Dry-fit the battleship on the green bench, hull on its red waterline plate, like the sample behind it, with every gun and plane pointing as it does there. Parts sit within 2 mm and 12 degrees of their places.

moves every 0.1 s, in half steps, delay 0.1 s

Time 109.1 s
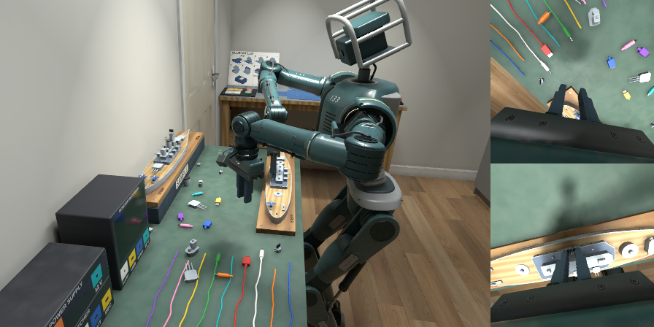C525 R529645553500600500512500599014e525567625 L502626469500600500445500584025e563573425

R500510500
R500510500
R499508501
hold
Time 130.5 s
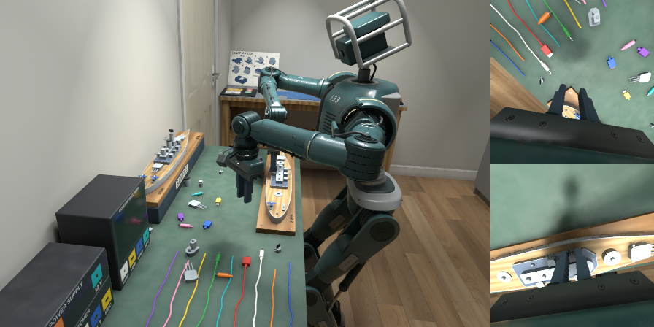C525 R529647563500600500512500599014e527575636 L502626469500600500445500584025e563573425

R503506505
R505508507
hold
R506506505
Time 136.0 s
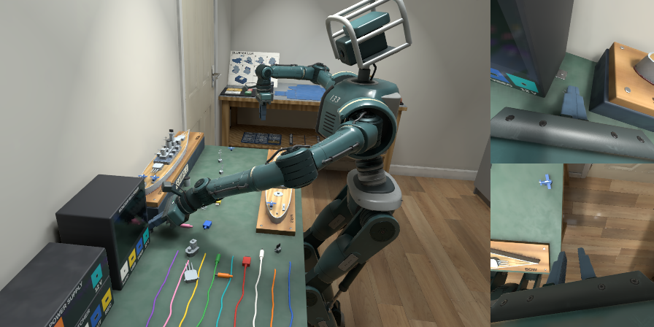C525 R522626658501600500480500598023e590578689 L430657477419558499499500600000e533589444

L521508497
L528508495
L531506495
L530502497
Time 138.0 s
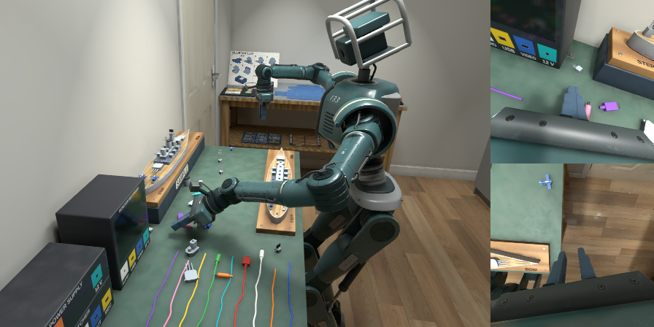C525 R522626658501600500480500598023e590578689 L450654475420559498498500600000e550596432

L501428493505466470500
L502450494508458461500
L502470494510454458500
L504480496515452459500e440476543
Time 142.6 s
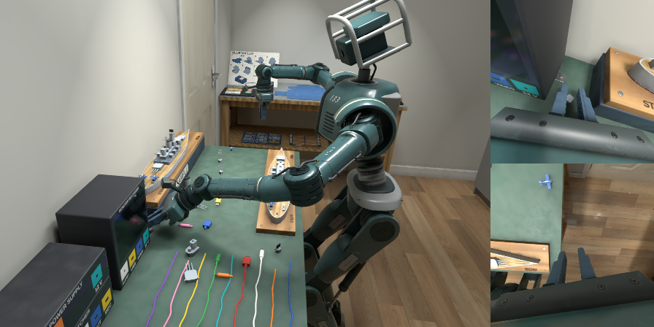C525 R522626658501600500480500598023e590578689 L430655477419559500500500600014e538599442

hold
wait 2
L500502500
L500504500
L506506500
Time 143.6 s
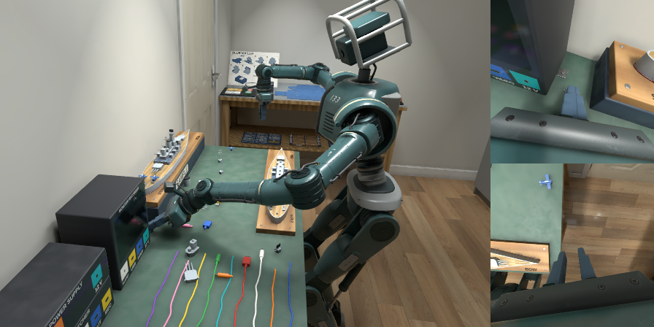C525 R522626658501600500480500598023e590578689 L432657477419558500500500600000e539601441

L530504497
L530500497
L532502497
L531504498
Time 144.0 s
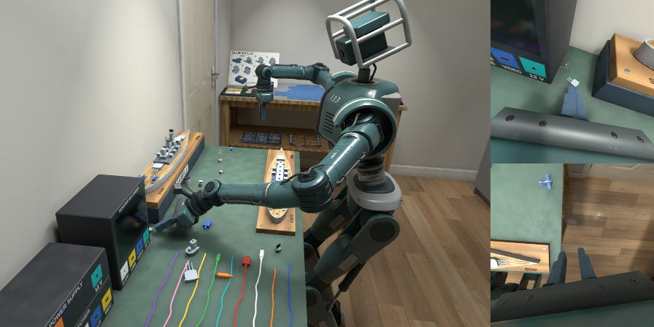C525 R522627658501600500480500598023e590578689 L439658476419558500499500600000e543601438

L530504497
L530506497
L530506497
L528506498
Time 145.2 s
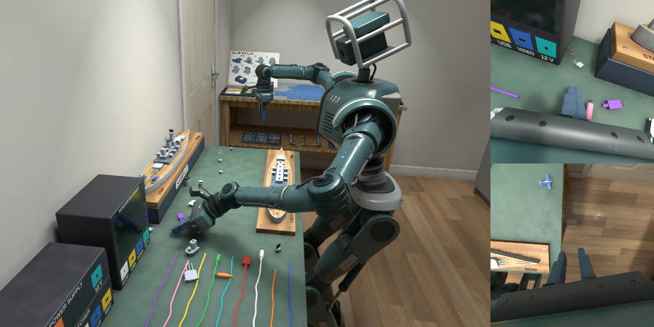C525 R522627658501600500480500598023e590578689 L450657475419559500499500600000e551600432

L498416496502480483525
L501428493504468471500
L502450494508458461500
L502468494510454458500
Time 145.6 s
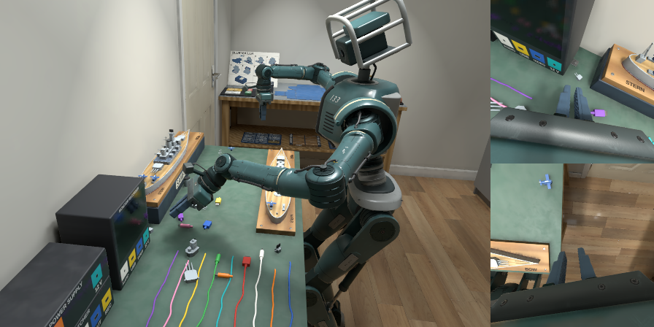C525 R522626658501600500480500598023e590578689 L450642474430570488482499598014e548594433

L504478496513452458500
L507484495517452459500
L506484500520452462500
L506484500523452465500
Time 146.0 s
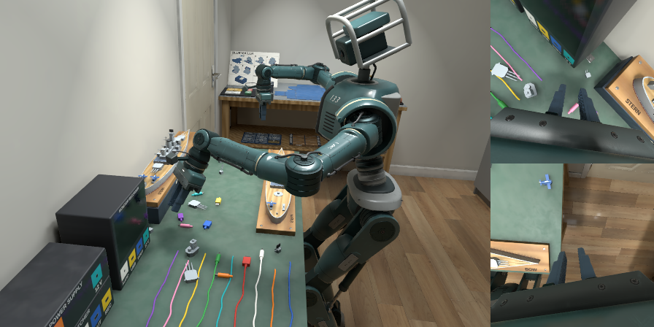C525 R522626658501600500480500598023e590578689 L451637473460589477450500587025e536592441

L506486502528452466500
L504500504531454468500
L502522504531456471500
L500560503526462477500
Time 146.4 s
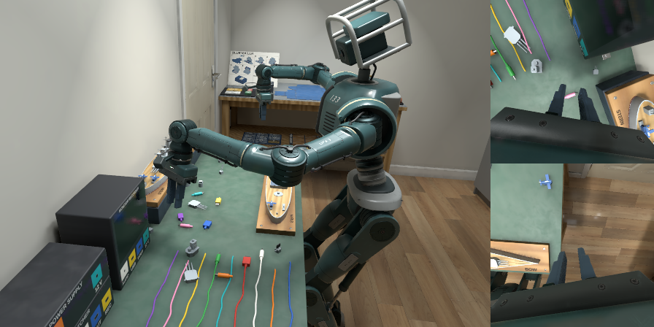C525 R522626658501600500480500598023e590578689 L452636474489599488424500565025e528590450

L500590503519470485500
L501594501512482492500
L500574500
L499542499
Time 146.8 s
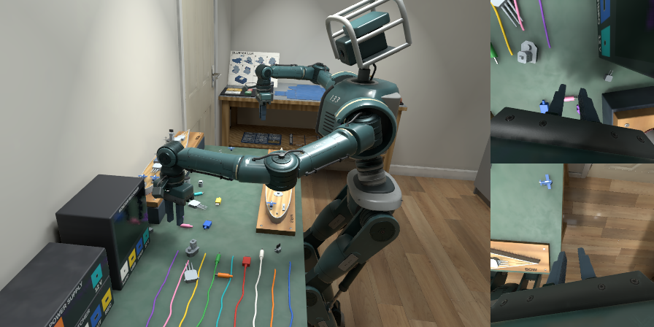C525 R522626658501600500480500598023e590578689 L452652474501600500413501549025e525596456

hold
hold
hold
L500500500
hold
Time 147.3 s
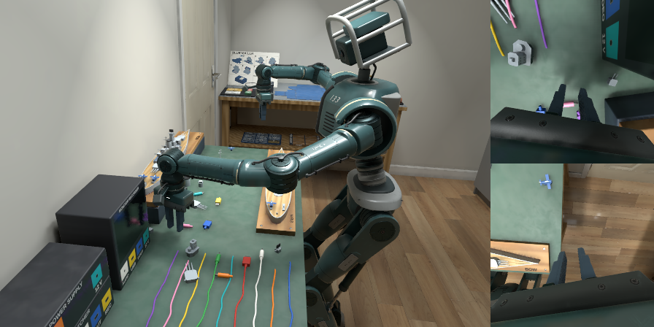C525 R522626658501600500480500598023e590578689 L452656474500600500413501550025e525598456

hold
L500458500
L500416500
L500394500
L500402500499502501500
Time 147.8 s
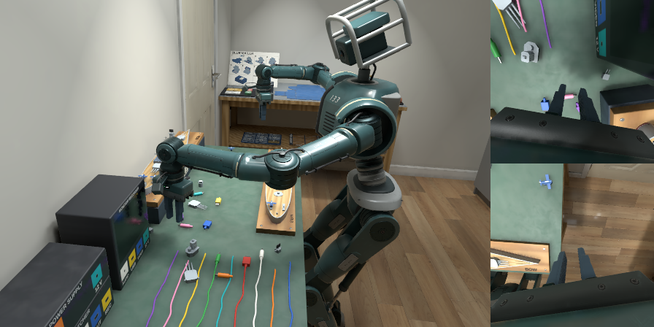C525 R522626658501600500480500598023e590578689 L452645474500600499413500550025e525595455

L487426499486520509500
L474454499471540520500
L466478499465550528500
L462488498465552533500
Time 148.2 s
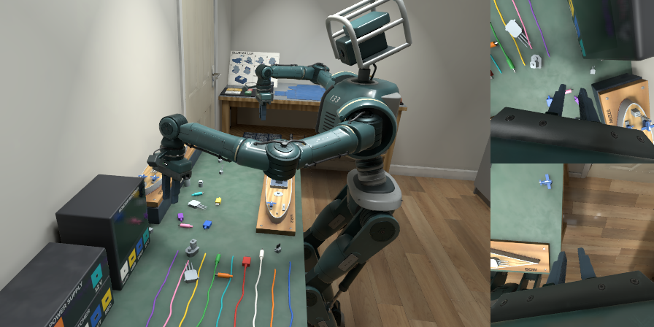C525 R522627658501600500480500598023e590578689 L449631474489599488424500565025e524588455

L460494500468552536500
L460494502471552539500
L461492505477552541500
L461494508481552542500
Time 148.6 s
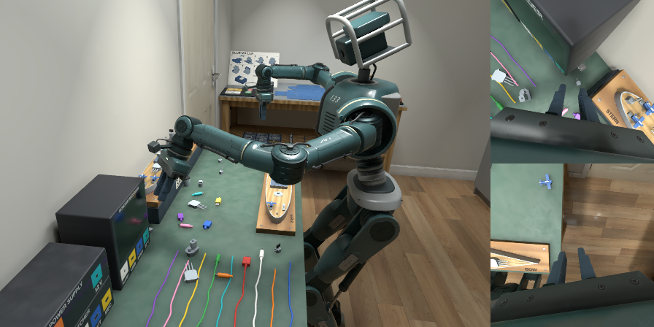C525 R522627658501600500480500598023e590578689 L440630474457587477454501589025e528589450

L462506509486552546500
L464526511489550546500e543520461
L471564509494542537500
L478596510499532528500
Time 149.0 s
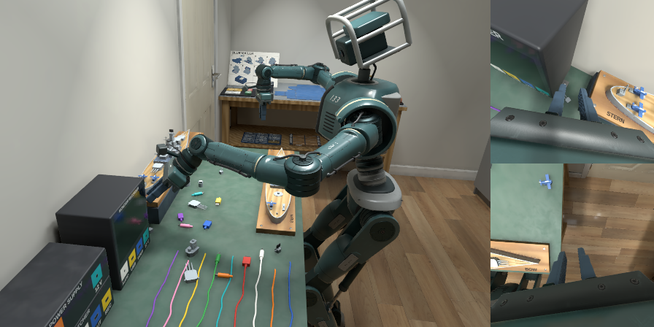C525 R522626658501600500480500598023e590578689 L433633476426567491488501599025e536592442

L488604505501520517500
L495586503501510508500
L499550501
hold
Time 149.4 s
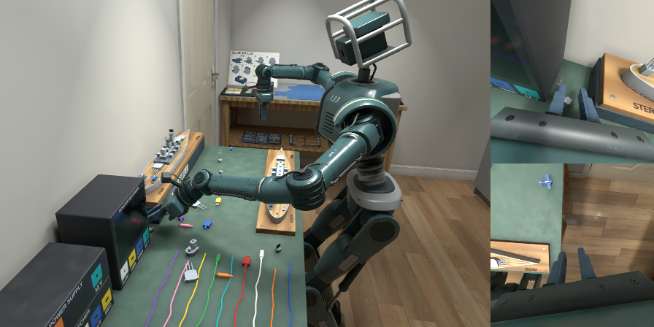C525 R522626658501600500480500598023e590578689 L431652477419559501501500600025e539601441

hold
hold
hold
L500512497500498500475
L498522496
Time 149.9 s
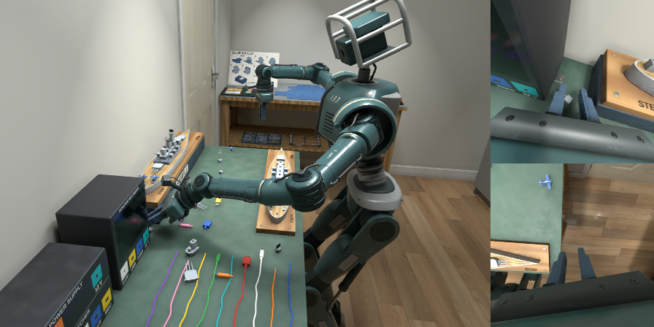C525 R522626658501600500480500598023e590578689 L430653477419558501501500600025e539602442

L500524497500498500500
L499516499
L501510499
hold
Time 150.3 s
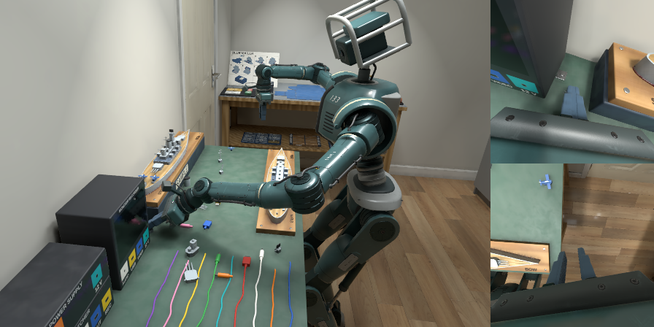C525 R522626658501600500480500598023e590578689 L430657477419558500500500600000e539604443

L500500500
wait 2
L500502500
hold
L504506498
L511506499
L521506497
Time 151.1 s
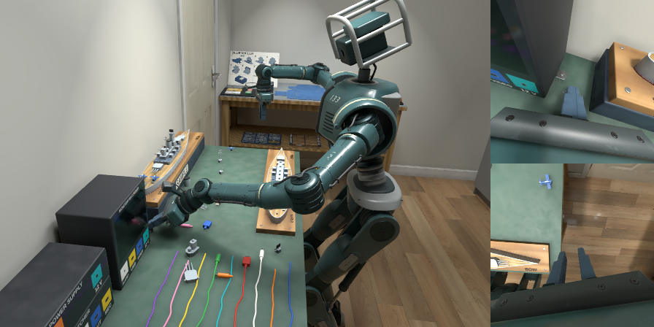C525 R522626658501600500480500598023e590578689 L430657477419558500500500600000e539605443

L527506497
L531506495
L530502497
L530502497
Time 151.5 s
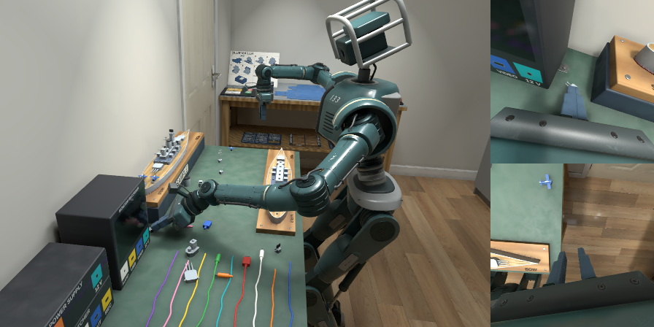C525 R522627658501600500480500598023e590578689 L436658476419558500500500600000e542605440

L531504498
L532504497
L531504495
L530506497
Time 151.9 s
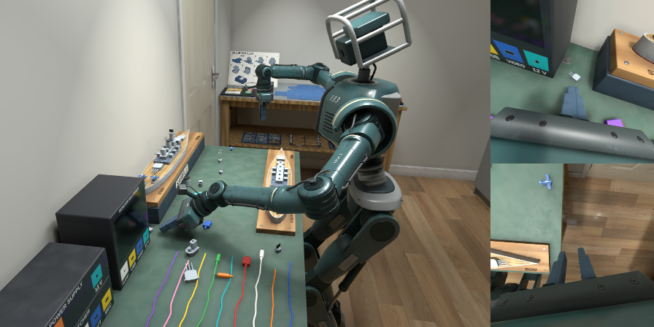C525 R522627658501600500480500598023e590578689 L442659476419558499500500600000e547604436

L530506497
L528506498
L524504497
L515504498
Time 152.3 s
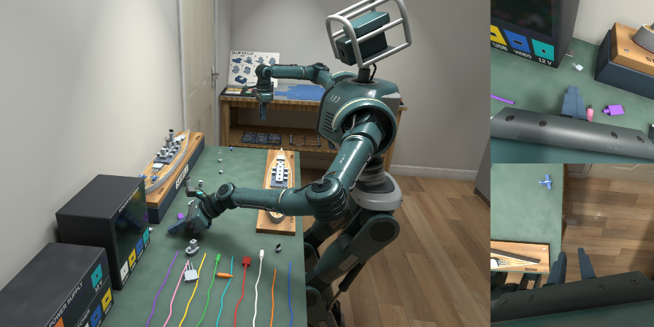C525 R522626658501600500480500598023e590578689 L448660475419558500500500600000e551604433

hold
L501502501
hold
hold
L501480501
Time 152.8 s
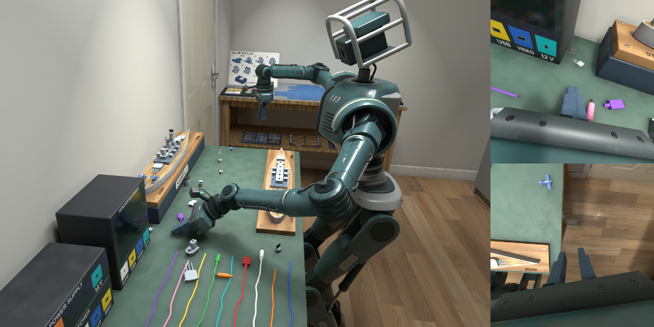C525 R522626658501600500480500598023e590578689 L450660475419558499499500600000e552604433

L500454500500498497500
L498424496499490492500
L498416496502480483525
L501428493504468471500
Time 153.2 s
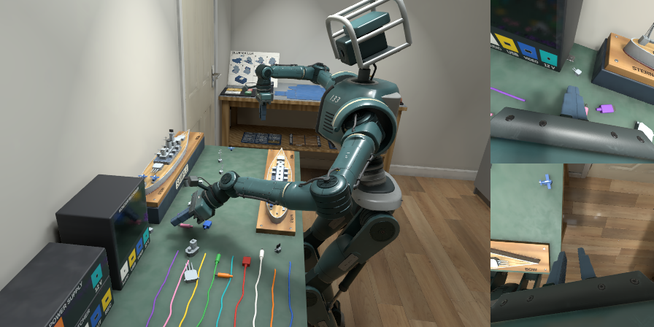C525 R522626658501600500480500598023e590578689 L450649474421562496495500600000e552600432

L502450494508458461500
L502468494510454458500
L504478496515452459500e436484545
L507484495517452459500
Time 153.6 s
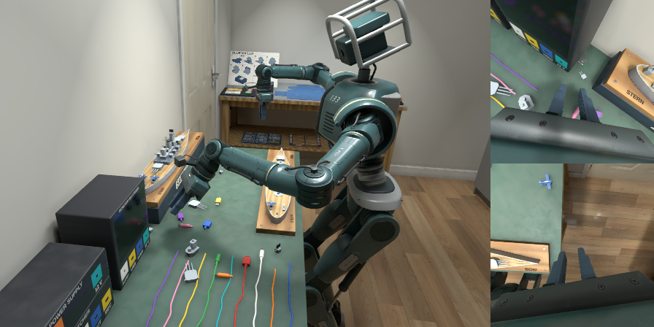C525 R522627658501600500480500598023e590578689 L451639473444580480466500594025e543597437

L507484498520452462500
L506484500525452463500
L504486501528452466500
L503500503531454468500
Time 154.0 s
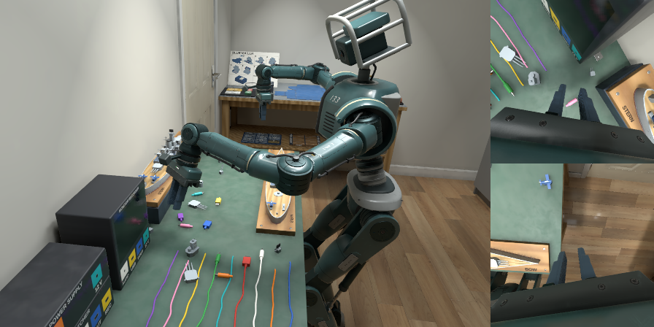C525 R522626658501600500480500598023e590578689 L452636473476595480436500577025e531594447

L503522505530456473500
L500560506527462479500
L499590504522470485500
L500594500512482492500
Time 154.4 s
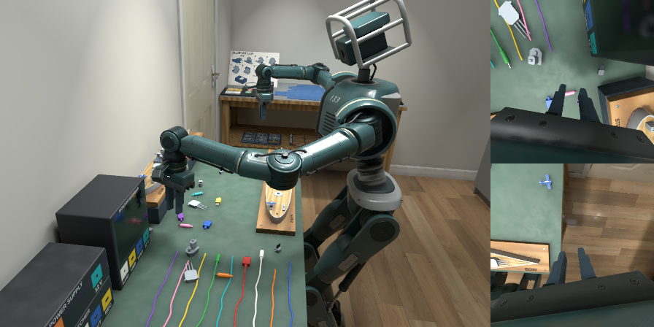C525 R522626658501600500480500598023e590578689 L452643474498600496416500554025e525595454

L500574500
L500542500
L500514500500500500500
hold
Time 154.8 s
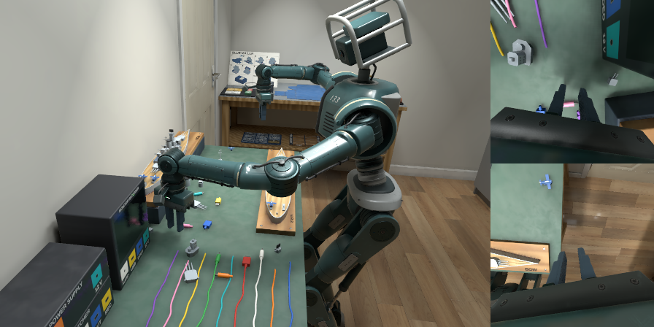C525 R522626658501600500480500598023e590578689 L452656474500600500413500550025e525601457

hold
L500500500
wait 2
L514480481
L533462460
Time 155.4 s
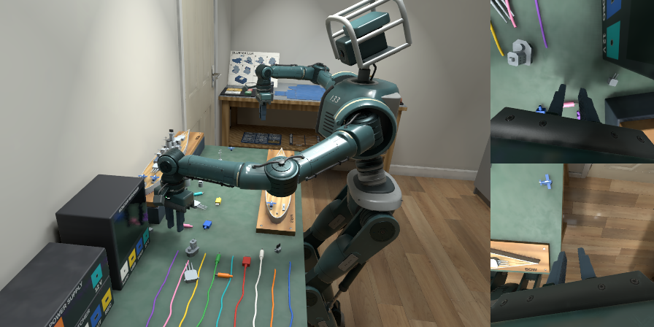C525 R522627658501600500480500598023e590578689 L452656474500600500413500550025e525601457

L554452433500502500500
L567460418
L563484423
L548506443
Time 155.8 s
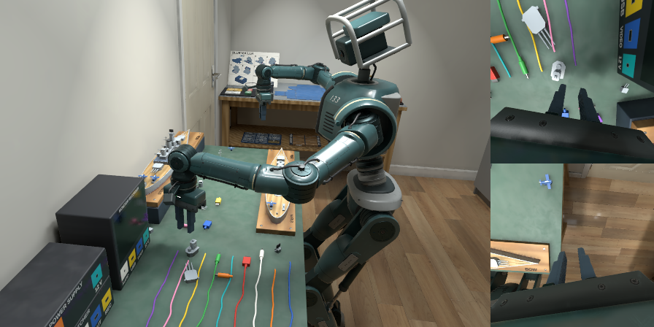C525 R522626658501600500480500598023e590578689 L464647460500600500414500550025e535598444

L524512470
hold
L500502500
hold
hold
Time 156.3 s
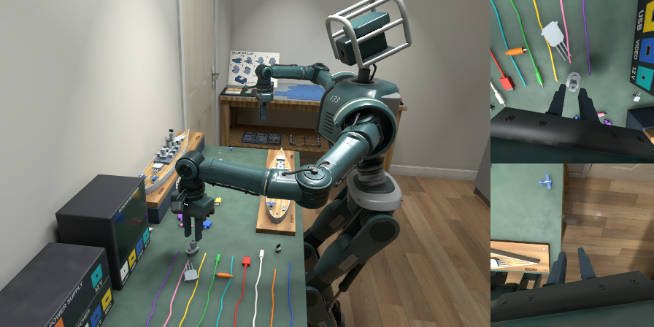C525 R522627658501600500480500598023e590578689 L468649454500600500414500550025e542598438

L500518500500502500500
L500536503
L500542503500502500500
L499534501
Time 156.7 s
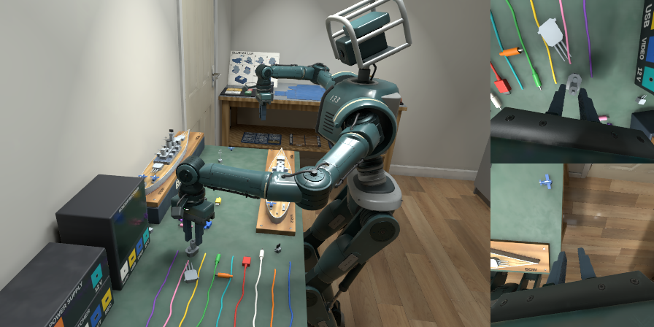C525 R522626658501600500480500598023e590578689 L468654454500600500414500551025e542599438

L500520500
hold
hold
L500500500500500500485
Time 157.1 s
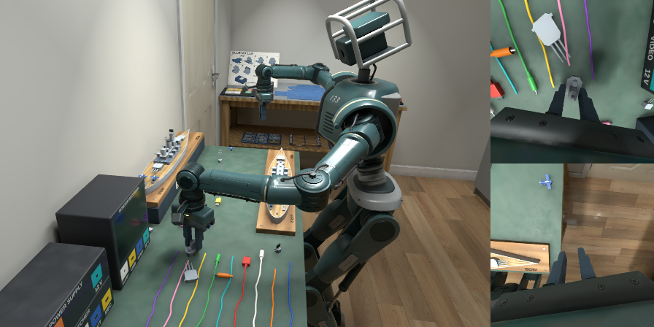C525 R522626658501600500480500598023e590578689 L468657455500600500414500552025e542600439

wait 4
L500500500500500500496
hold
hold
L500478500
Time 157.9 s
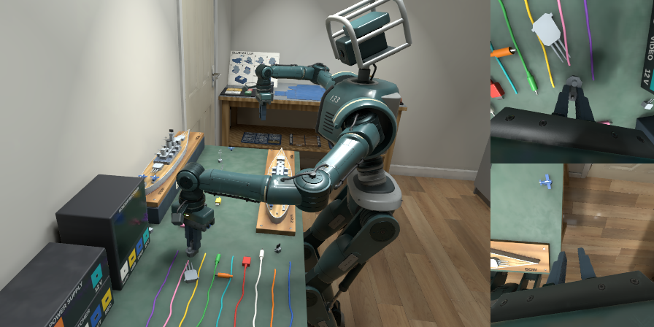C525 R522626658501600500480500598023e590578689 L468657455500600500414500552013e542600439

L503458505500504500500
L519450530500522500500
L538456560500542500500
L550466582500556500500
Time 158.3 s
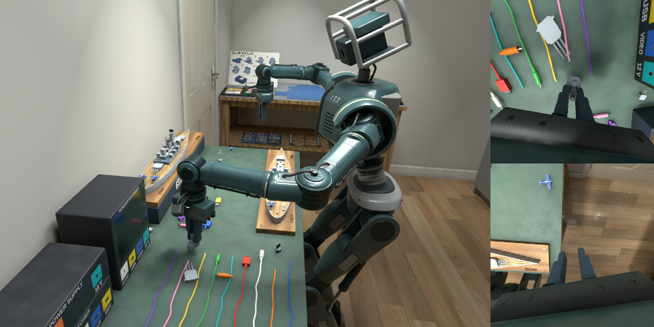C525 R522626658501600500480500598023e590578689 L470651457500600500418500557013e542598438

L556476590500564500500
L559486593499566499500
L559488593500566497500
L558488594501566499500
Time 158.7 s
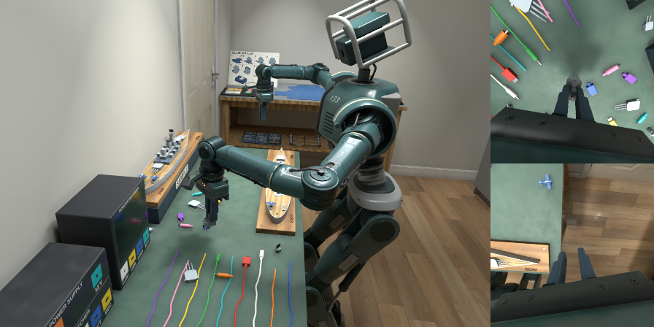C525 R522626658501600500480500598023e590578689 L481645475500600499449500586013e545597435

L558486594501566499500
L558486594500566500500
L558486594500566500500
L558488594501566499500
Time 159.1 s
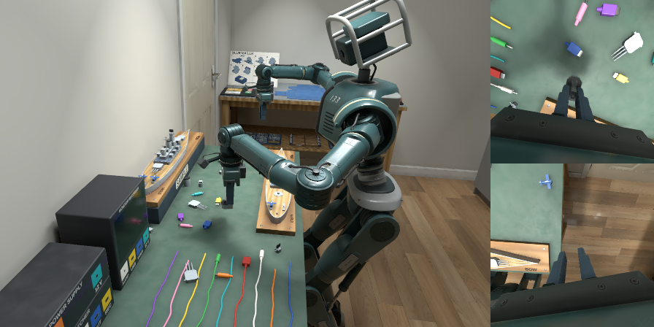C525 R522626658501600500480500598023e590578689 L493642494500600500495500600013e542598438

L558488594501566499500e460502536
L558486594500566500500e454496542
L558486594500566500500e449488551
L558486594500566500500e447484557
